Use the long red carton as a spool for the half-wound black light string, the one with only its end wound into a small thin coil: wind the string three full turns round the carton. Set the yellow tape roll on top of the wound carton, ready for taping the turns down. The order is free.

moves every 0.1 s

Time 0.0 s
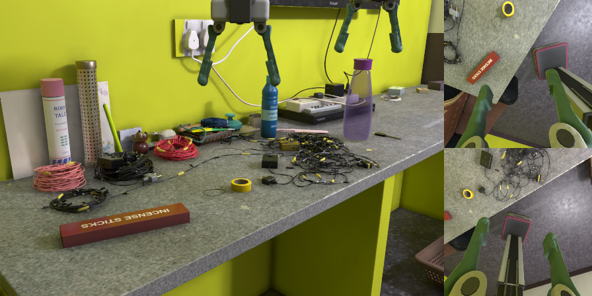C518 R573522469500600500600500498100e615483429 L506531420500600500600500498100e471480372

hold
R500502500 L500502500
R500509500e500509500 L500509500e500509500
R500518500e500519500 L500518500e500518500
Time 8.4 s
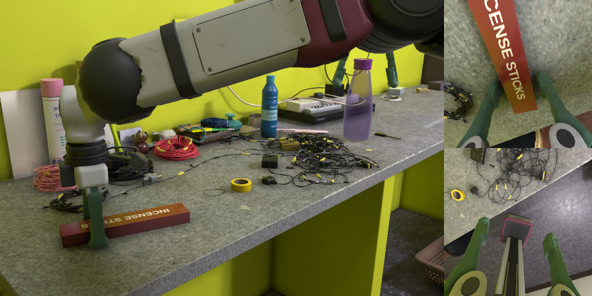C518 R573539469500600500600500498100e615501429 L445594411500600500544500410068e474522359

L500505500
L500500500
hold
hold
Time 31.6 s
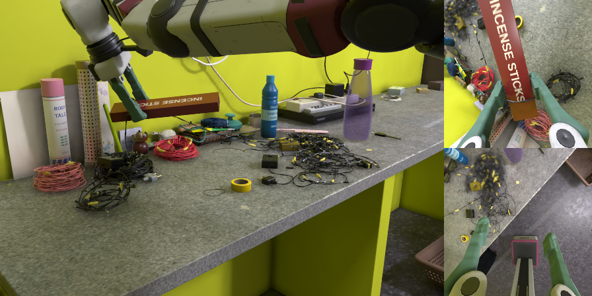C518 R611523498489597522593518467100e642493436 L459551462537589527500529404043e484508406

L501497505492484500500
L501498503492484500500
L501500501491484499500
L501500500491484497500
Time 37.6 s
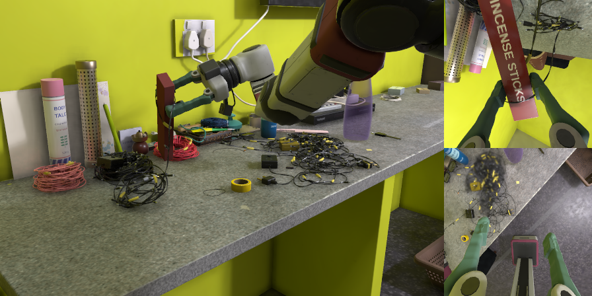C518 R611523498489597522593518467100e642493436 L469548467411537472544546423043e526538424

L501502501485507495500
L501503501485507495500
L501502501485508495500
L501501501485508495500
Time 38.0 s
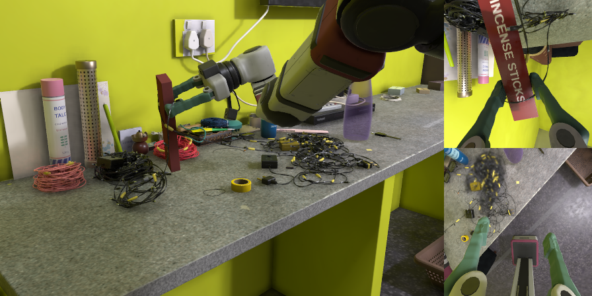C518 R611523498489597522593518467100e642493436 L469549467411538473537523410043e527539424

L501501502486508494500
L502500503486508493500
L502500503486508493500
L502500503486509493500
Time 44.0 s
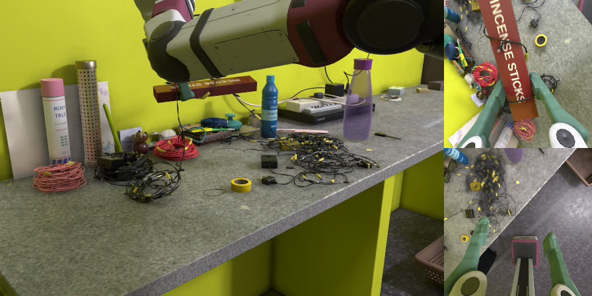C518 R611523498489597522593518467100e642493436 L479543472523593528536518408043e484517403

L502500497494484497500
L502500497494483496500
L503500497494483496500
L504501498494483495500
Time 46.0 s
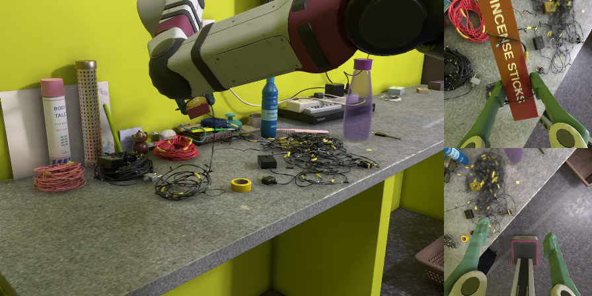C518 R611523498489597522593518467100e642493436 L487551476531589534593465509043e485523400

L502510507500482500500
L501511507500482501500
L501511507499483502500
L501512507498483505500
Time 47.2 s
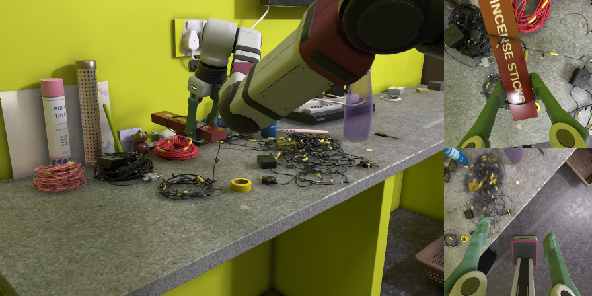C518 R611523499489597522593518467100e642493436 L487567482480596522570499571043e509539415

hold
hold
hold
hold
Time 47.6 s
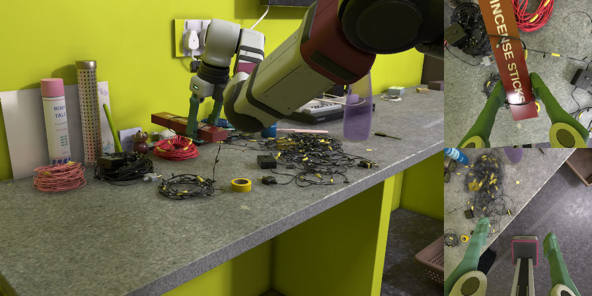C518 R611523498489597522593518467100e642493436 L487567482479596520570500572043e511539416

hold
L500500502495498506500
L500501503490496512500
L503499502488497514500
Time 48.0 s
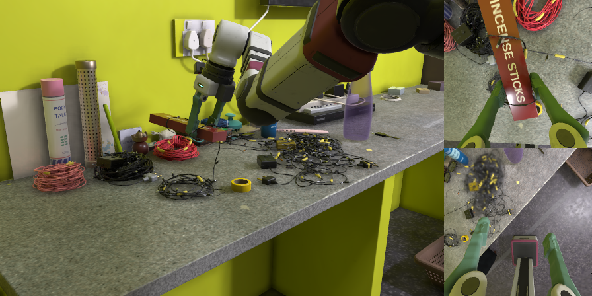C518 R611523498489597522593518467100e642493436 L487568483468594510566515573043e517537421

L504496500487499514500
L503495498487501514500
L503494497488503514500
L502494495488504513500
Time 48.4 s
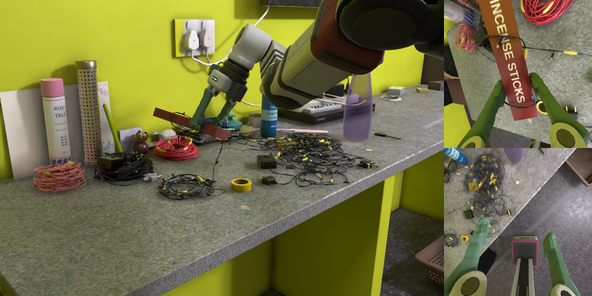C518 R611523498489597522593518467100e642493436 L488566482449586493562542566043e528532428

L501495494488505513500
L500495494488506513500
L500495495489507513500
L499496495490508514500
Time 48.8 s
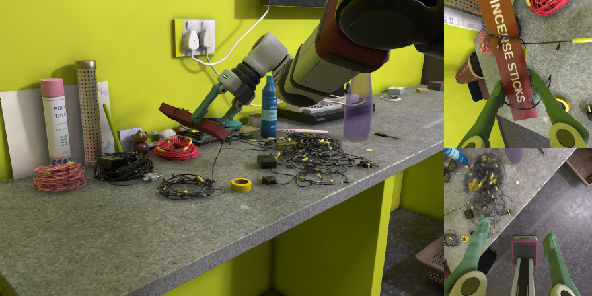C518 R611523499489597522593518467100e642493436 L488563480433572485558565550043e534531430

L499496495491509514500
L498496495492509514500
L498497496492508514500
L498497497491508514500
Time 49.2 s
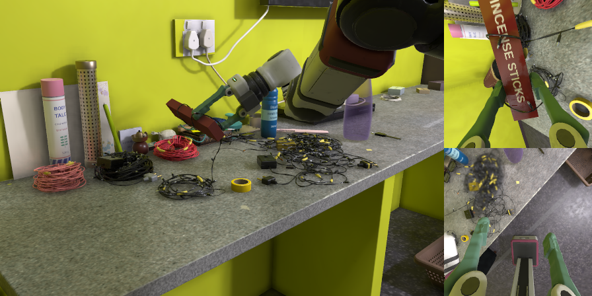C518 R611523498489597522593518467100e642493436 L488562478417554486548581533043e538537427

L497497497491509513500
L497498498490509512500
L497498498490509512500
L497497498489508512500
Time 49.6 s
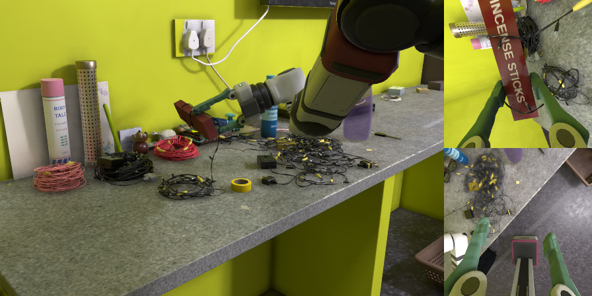C518 R611523498489597522593518467100e642493436 L486561478407536491535593513043e539542423

L498496499488508511500
L498496500487508510500
L498495500487507509500
L498495500485507508500
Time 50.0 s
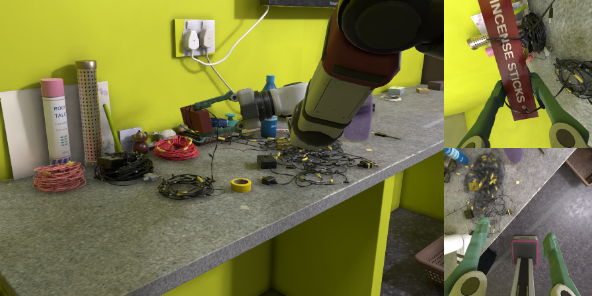C518 R611523498489597522593518467100e642493436 L486559478402521497521597490043e539546420

L499494501484506508500
L500494501484505507500
L501494502484505506500
L501494502484505505500
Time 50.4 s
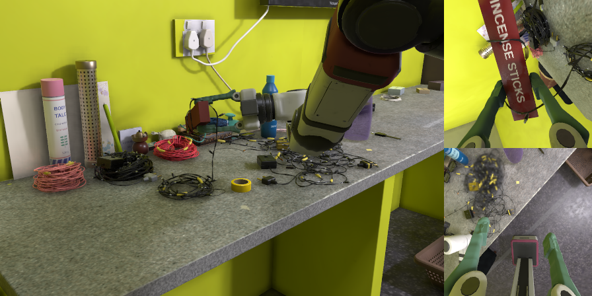C518 R611523498489597522593518467100e642493436 L486557479401512501510593464043e539548419

L502494502484504504500
L502493503484503503500
L502493504483503503500
L503494504482503502500
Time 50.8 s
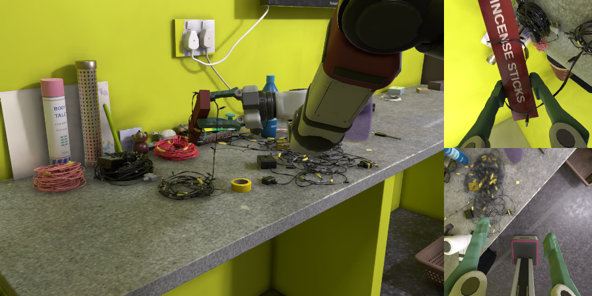C518 R611523498489597522593518467100e642493436 L487554480400508503504580440043e539548419

L503494504482502501500
L503494504483502500500
L503494504483502499500
L503494505483502498500
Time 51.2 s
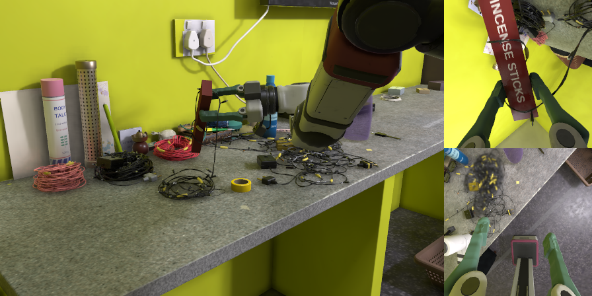C518 R611523498489597522593518467100e642493436 L488551482401510504503561421043e540546420

L503495505483502498500
L503496505482502497500
L503496505482503496500
L502496505483503494500
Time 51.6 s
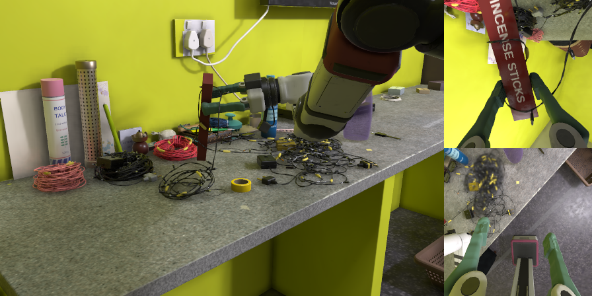C518 R611523498489597522593518467100e642493436 L489550485402517504502536407043e541543422

L501496504483503494500
L501497504484503493500
L501498504485503493500
L501498505485504492500
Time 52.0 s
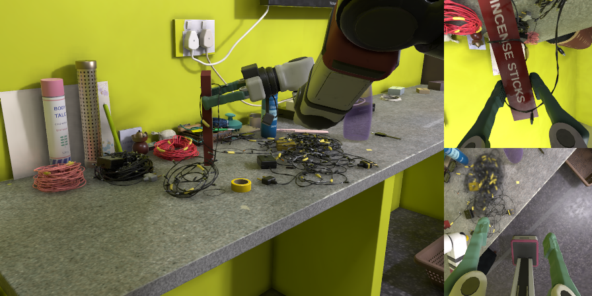C518 R611523498489597522593518467100e642493436 L489549487404529503500512401043e541540425

L501499505485504491500
L502501504485505491500
L503502504485507491500
L503502505485508492500
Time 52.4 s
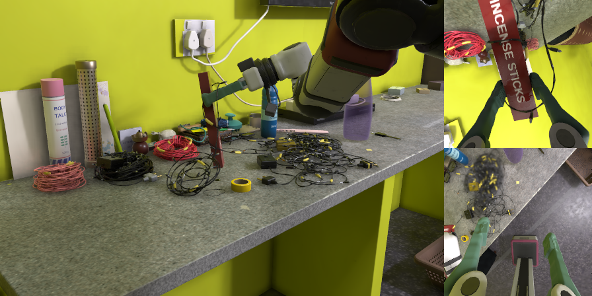C518 R611523498489597522593518467100e642493436 L490550489410543503491489401043e541536428

L504502506486508493500
L504503506487509493500
L505503505487510494500
L505504505487510494500
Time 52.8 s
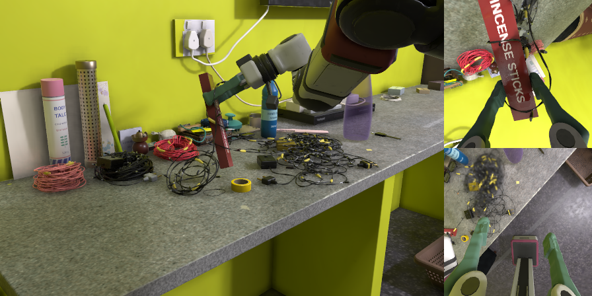C518 R611523498489597522593518467100e642493436 L492551491415553505476470408043e541533429

L506504506487510493500
L506504507488511493500
L507505506488512493500
L508506505488512491500
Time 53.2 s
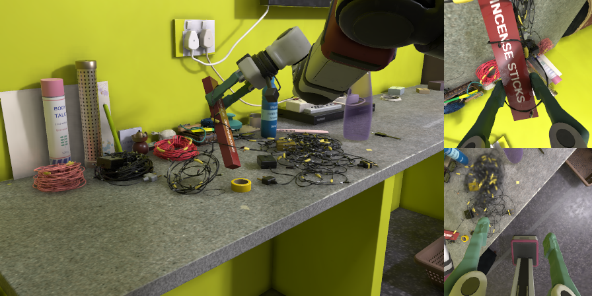C518 R611523499489597522593518467100e642493436 L495554494423563508457458421043e541530431

L508506505489512490500
L507506504490511490500
L507507502490510489500
L507506501491510488500
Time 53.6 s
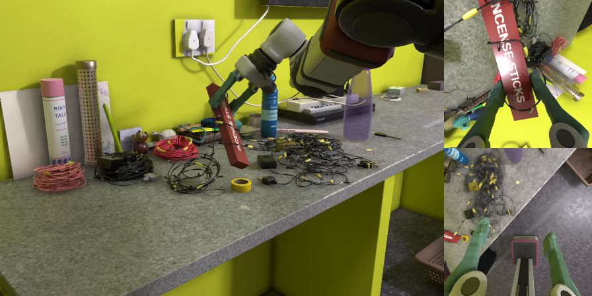C518 R611523498489597522593518467100e642493436 L498557496436576509437455436043e540528432

L508505501492509489500
L505503500495505493500
hold
hold
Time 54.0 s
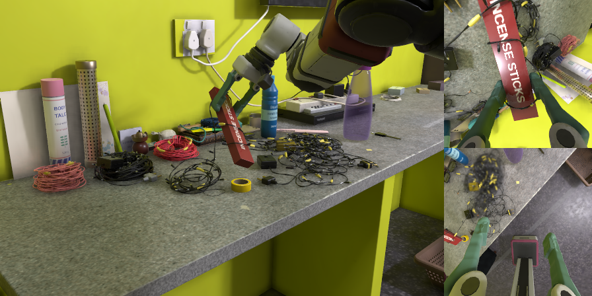C518 R611523498489597522593518467100e642493436 L500558496444582508430458443043e539525433

hold
hold
hold
hold
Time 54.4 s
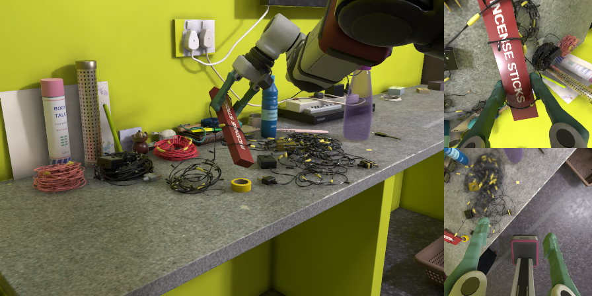C518 R611523498489597522593518467100e642493436 L500558496444582508430458443043e539525433

L497500506502503493500
L493501511504505486500
L491499513506506483500
L492498512507506483500
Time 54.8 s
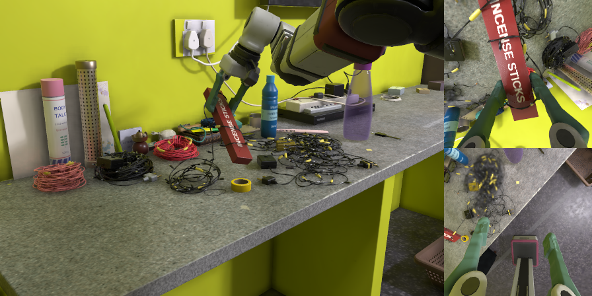C518 R611523499489597522593518467100e642493436 L497558501462591518419477446043e533523433

L492497510507505483500
L492497508507504483500
L491496507507503483500
L490497505508503483500
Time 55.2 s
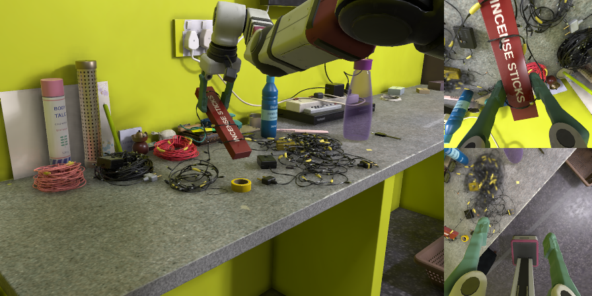C518 R611523498489597522593518467100e642493436 L493557504487595529414504449043e523519432

L491497504508503484500
L491496503508503484500
L491495503509502485500
L491494503510500485500
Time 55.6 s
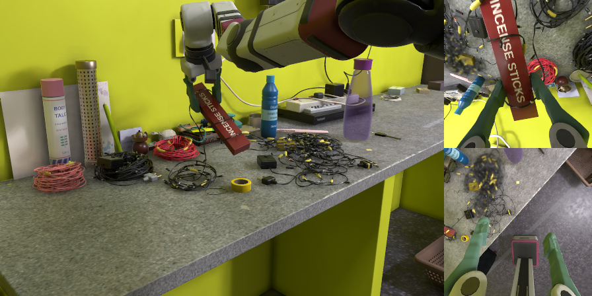C518 R611523498489597522593518467100e642493436 L489556506510590542416531455043e513516429

L491494503509497485500
L491495503507493486500
L494496501503490487500
L497497498498488488500
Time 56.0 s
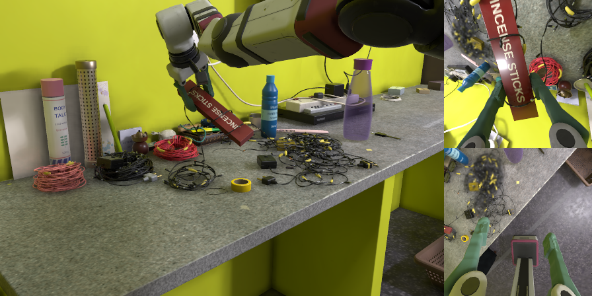C518 R611523498489597522593518467100e642493436 L486554507523583552431551449043e506514426

L500496496494487489500
L501496494493487490500
L501497493494487490500
L500497493495488488500
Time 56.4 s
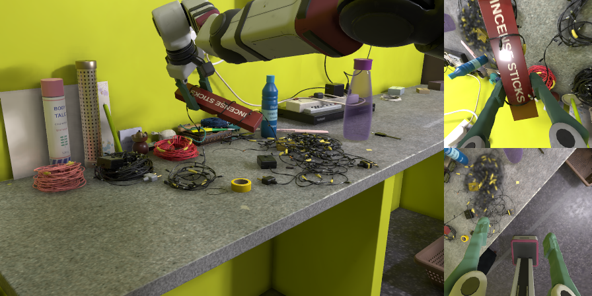C518 R611523498489597522593518467100e642493436 L486553505526583549452555432043e505513426

L500497493495487487500
L501497493495486488500
L501498494495486490500
L501499496494486491500
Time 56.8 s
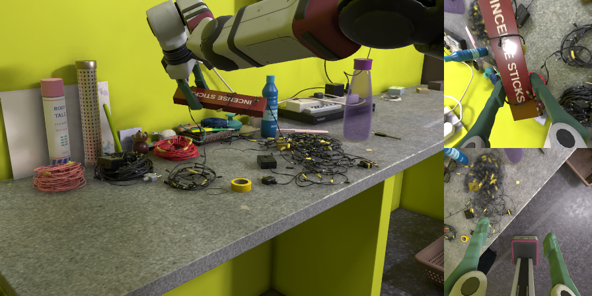C518 R611523498489597522593518467100e642493436 L486552502530582549478556420043e502515423

L501499497494486492500
L501499498494486493500
L501500498494485494500
L502500498493484494500
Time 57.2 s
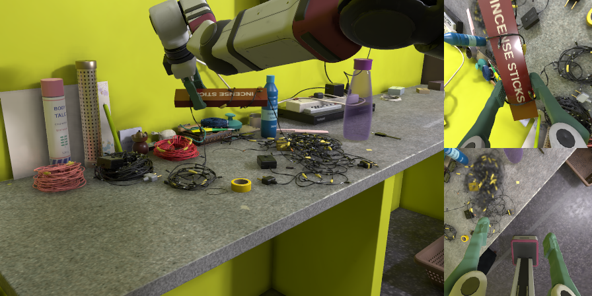C518 R611523498489597522593518467100e642493436 L486552501527584548503549413043e502517422

L502501498493484493500
L502500499494485493500
L502500499494485494500
L502501498493485494500
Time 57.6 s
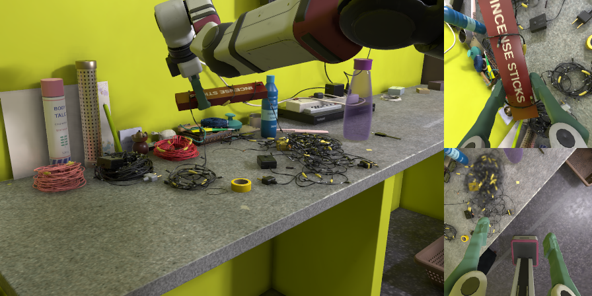C518 R611523498489597522593518467100e642493436 L487552501524586545529538412043e503518422

L503502498492484494500
L503502499493483494500
L504502499493484495500
L504504499493485496500
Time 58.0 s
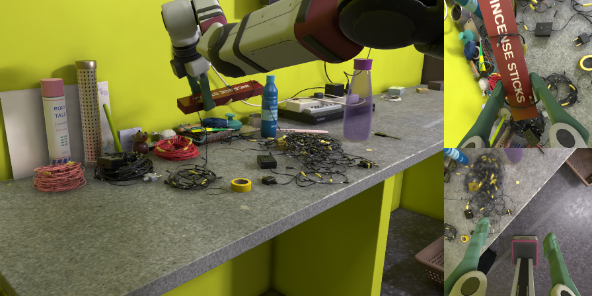C518 R611523498489597522593518467100e642493436 L489554501521589541553525419043e505518424

L504505499493485497500
L506506499493484498500
L507508499494483498500
L507509499494483497500
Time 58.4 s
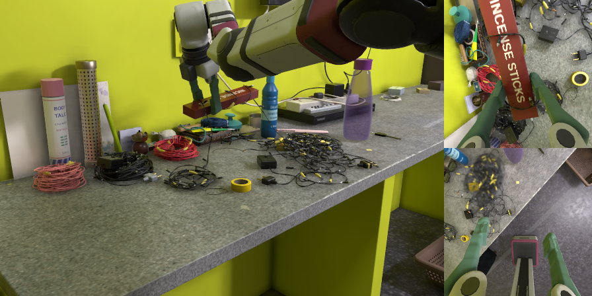C518 R611523498489597522593518467100e642493436 L491557500514592536573515433043e508520425

L507510498494484497500
L508510498494484497500
L508510497495483497500
L508510497496484498500
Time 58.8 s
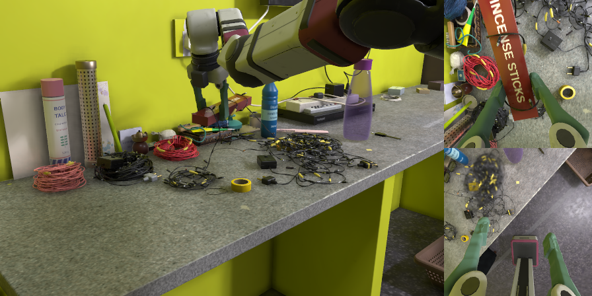C518 R611523499489597522593518467100e642493436 L494562499510595531588507453043e512522426

L505506498497490499500
hold
L500499500
hold
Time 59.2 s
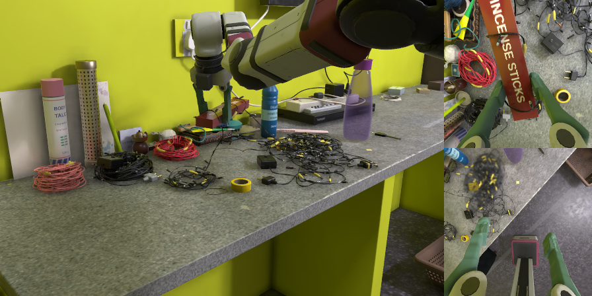C518 R611523498489597522593518467100e642493436 L495563499508595530590505458043e513523427

hold
L503501497500495494500
L506502494499490487500
L506503493498489485500
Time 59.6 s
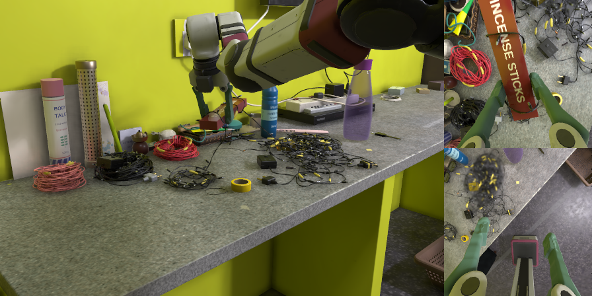C518 R611523498489597522593518467100e642493436 L497564498517594530594494467043e511524425

L505503493498489486500
L505504494499489486500
L505505494500490485500
L505505494500490485500
